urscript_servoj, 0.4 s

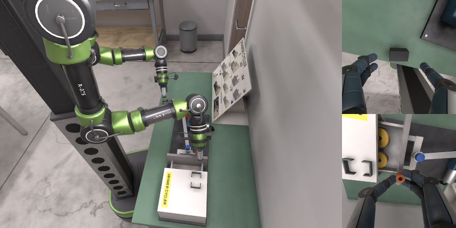R joints -3 -16 110 -40 -99 -87, 353 -277 136, 0 1 -100, 9 100 1, 9, tips 0 -13 145, 12 14 147, -12 11 146. L joints 5 -25 106 45 -92 77, 276 144 79, -3 -10 -99, -10 -99 11, 92, tips 0 55 145, 12 -54 147, -12 -54 147. Torso joints 824. Base. Camera 224 -687 901, 6 64 -76, 98 -18 -8
servoj([-0.0452, -0.2727, 1.9235, -0.6909, -1.7223, -1.5201]) # right
rq_move(237) # right
set_thumb([0.000, -0.013, 0.145]) # right
set_index([0.012, 0.014, 0.147]) # right
set_middle([-0.012, 0.011, 0.146]) # right
servoj([0.0799, -0.4321, 1.8458, 0.7842, -1.6026, 1.3402]) # left
rq_move(68) # left
set_thumb([0.000, 0.055, 0.145]) # left
set_index([0.012, -0.054, 0.147]) # left
set_middle([-0.012, -0.054, 0.147]) # left
set_torso([0.824])
set_base([0.000, 0.000, 0.0000])

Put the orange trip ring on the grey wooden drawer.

servoj([-0.0152, -0.2724, 1.9046, -0.6553, -1.6892, -1.5278]) # right
rq_move(255) # right
set_thumb([0.000, -0.001, 0.140]) # right
set_index([0.012, 0.002, 0.143]) # right
set_middle([-0.012, 0.003, 0.143]) # right
set_index([0.012, -0.055, 0.147]) # left
set_middle([-0.012, -0.055, 0.147]) # left
set_base([0.000, 0.000, 0.0001])
